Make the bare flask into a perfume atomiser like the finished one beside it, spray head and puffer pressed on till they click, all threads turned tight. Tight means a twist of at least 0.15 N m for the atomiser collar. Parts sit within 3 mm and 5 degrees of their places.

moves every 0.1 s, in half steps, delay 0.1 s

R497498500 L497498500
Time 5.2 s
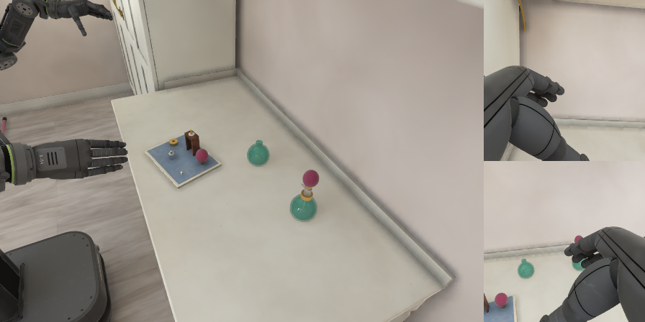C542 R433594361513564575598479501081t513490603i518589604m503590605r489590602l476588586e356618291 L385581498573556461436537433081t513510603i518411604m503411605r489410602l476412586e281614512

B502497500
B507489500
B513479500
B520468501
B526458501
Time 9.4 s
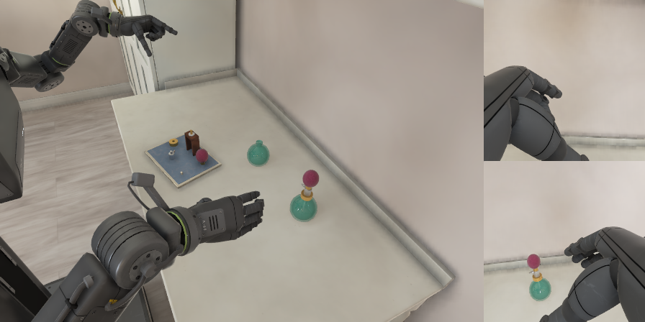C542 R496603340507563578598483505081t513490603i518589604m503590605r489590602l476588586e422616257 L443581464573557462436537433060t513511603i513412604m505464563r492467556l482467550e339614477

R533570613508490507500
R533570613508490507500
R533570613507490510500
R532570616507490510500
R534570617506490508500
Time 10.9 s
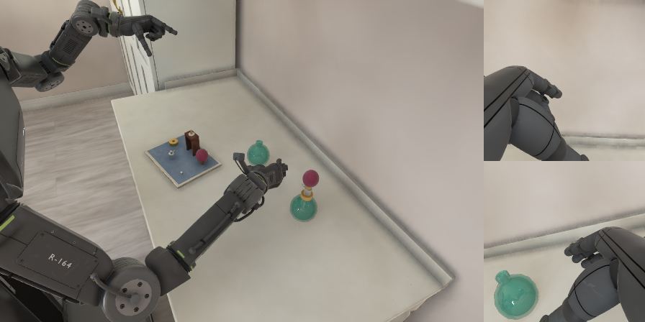C542 R517646410479550584597498525081t513490603i518589604m503590605r489590602l476588586e452631312 L443581464573557462436537433060t513511603i513412604m505464563r492467556l482467550e339614477

R517536562502496503500
R511520534
R504508515501500502500
hold
hold
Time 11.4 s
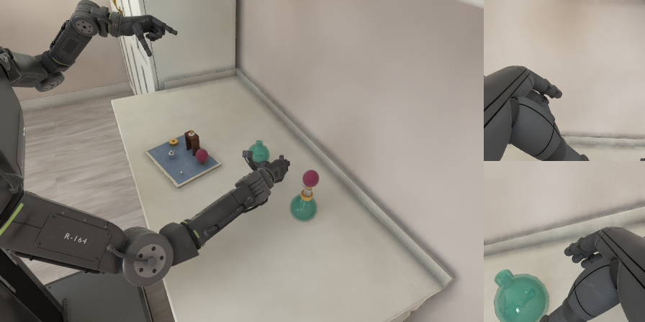C542 R520653423475547585596500528081t513490603i518589604m503590605r489590602l476588586e455628327 L443581464573557462436537433060t513511603i513412604m505464563r492467556l482467550e339614477

hold
hold
hold
R499498496
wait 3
R492504519 Lt500499500i500501500
R487510542 Lt500494501i500507501
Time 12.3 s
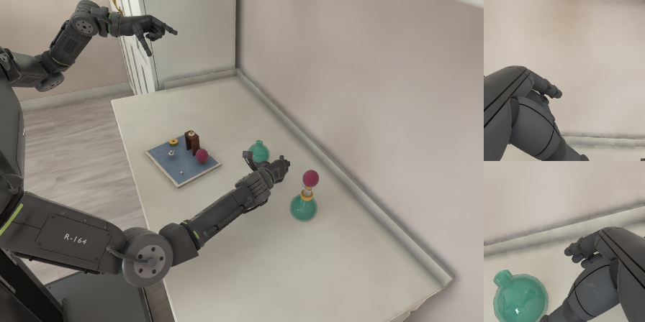C542 R520653423475547585596500528081t513490603i518589604m503590605r489590602l476588586e455628327 L443581464573556462436537433060t513511603i513412604m505464563r492467556l482467550e339614477

R481520564 Lt500488501i500512501
R480524573 Lt500485501i500510500
R479530571 Lt500487500
R479532566t500502501i500498501m500497500r500497500l500498501 L498500497t500488500i500506499
R481528554t500505501i500495501m500495500r500495500l500497502 L501508494500498503500t500487500i500510500
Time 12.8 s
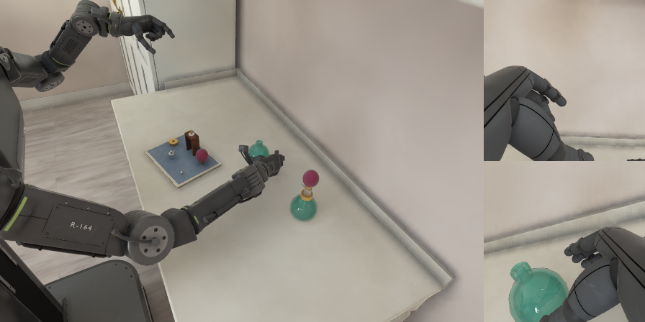C542 R517658434475547585596500528081t513490603i518589604m503590605r489590602l476588586e454627338 L443581464573557462436537433038t513496605i513426606m505464563r492467556l482467550e339614477

R486522541t500504501m500495500r500495500 L502518493498496504500t500488500i500511500
R490512523t500505500i500495500m500495500r500495500 L506530491498494507500t500490500i500511500
R494504509t500506500i500495500m500495500r500495500l500497502 L506538488497492510500t500497499i500506499m500500499
Ri500495500m500495500r500495500l500496502 L508548487496490511500t501483496i502519495m500500498r500499498l500500498
Rt500506500i500495500m500500501r500495500 L508554487495488514500t500499500i500503500m500499500r500499500l501500500
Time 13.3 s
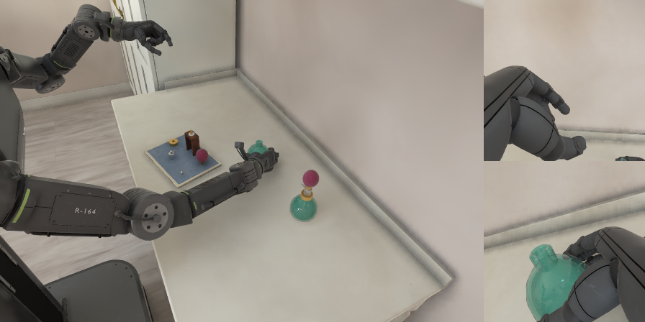C542 R515662443475547585596500528073t513497604i518582605m503583605r490583602l476584588e452624348 L444585463572558463437534430016t513481604i513440606m505464562r492467556l482467550e340616476

Rt500501500i500495500m500501500r500495500l500497501 L509558486495488514500t501491498i501510498m500499500r500500499l500500499
Rt500509501m500497500r500495500l501495502 L509560486496488515500t499506502i498493502m500500501r500500501l500500501
Rt501527500i500487501m500492500 L511562484496488515500i499495501
Rt503545494i499479500m500487500r500495500 L509560486495488514500
Rt503549490i499475499m500486499r500494500 L509560486495488514500
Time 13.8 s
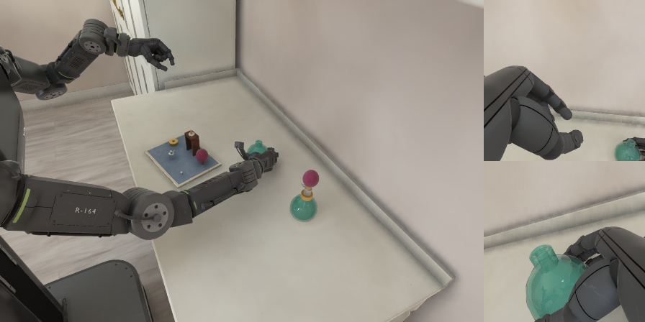C542 R515662443475547585596500528068t513499604i518578605m503581605r489577602l477578591e452624348 L446598461569564467440526424009t513476604i513445605m505463562r492466555l482467550e342621473

R498496497r501493500 L509560486495488514500
R498484494i500474498m500485499r501493500 L511562484496488515500e514512492
R493472488 L511562484495486516500e513502500
R476470468500496500500t502546489 L511562484496486515500e512502499
R455478444500494500500 L509560486495486514500e517514490
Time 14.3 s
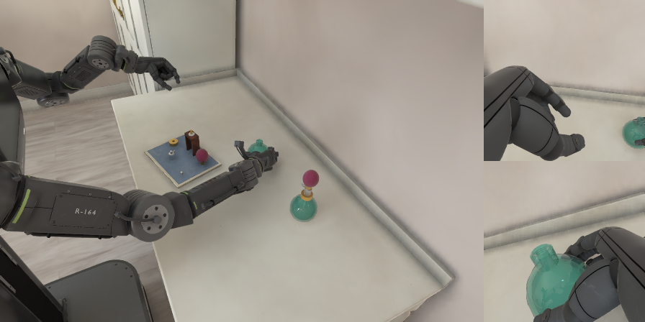C542 R515661443475547585596500528066t514502605i518578605m503582605r489577602l477577591e452625346 L448611459565570471445517418013t512479605i513443605m505464562r492466555l482467550e344625470

R438488421500492500500 L508560484495488514500
R428492411500490500500 L508560484494488515500
R425494407501490502500 L509560486495488516500
R423496405503488500500 L510560487496488515500
R426498408503488500500t501544489i498474498m501485499r502492500 L510558487496488515500
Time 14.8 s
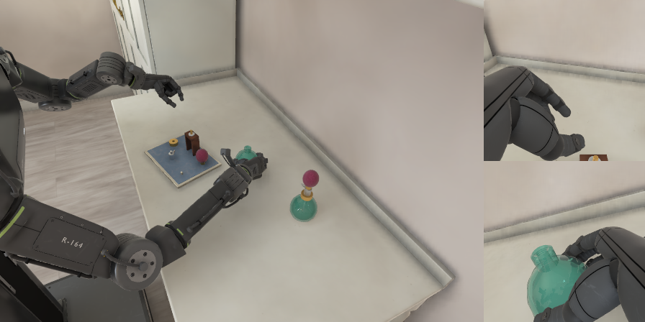C542 R504658428472548583595500532064t514503605i519578605m503581605r488577602l477577591e448635325 L450624456560575473451508413013t512479605i513443605m505464562r492466555l482467550e348629467

R432500416 L509554488497490512500
R447504437500492500500 L507546490496490511500e514510489
R465512457500494500500 L506538491496492508500e511498502
R483518478 L504528495498494507500e510490510
R492524489 L502522496499496506500e508488514
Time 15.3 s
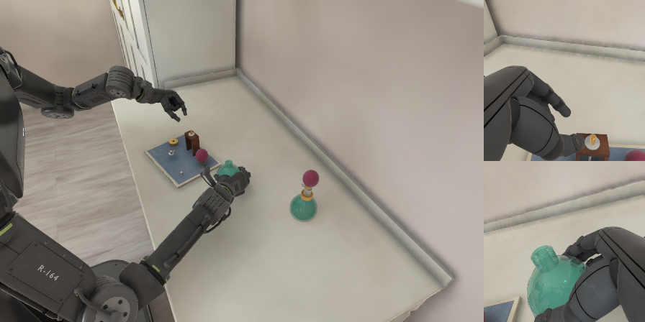C542 R491659413467547582593500538064t513502605i518577605m503581605r489577602l477577591e441639307 L452636454555580476458502409013t512479605i513443605m505464562r492466555l482467550e351632464

R496518495 L500512497e506490511
hold
R499504498
hold
hold
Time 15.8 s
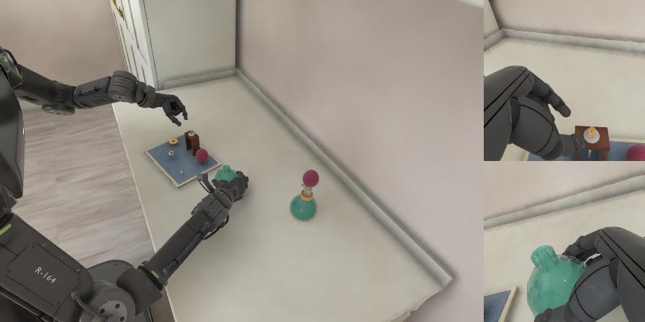C542 R490662412466547582592499539065t513502605i519577605m504581605r489577602l477577591e441639305 L453639454554581476459500409013t512479605i513443605m505464562r492466555l482467550e352631465

hold
hold
hold
L499498498
Le502494506
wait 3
Rt500545490i497474498r503491500 L509514496
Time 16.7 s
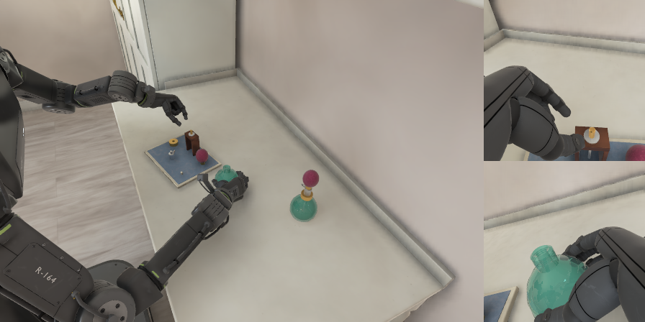C542 R490662412466547582592499539065t513502605i519577605m504581605r489577602l477577591e441639305 L453638454554581476459500409013t512479605i513443605m505464562r492466555l482467550e352630466

L522530493
L530542490
L529542488
L522534489
L516526491
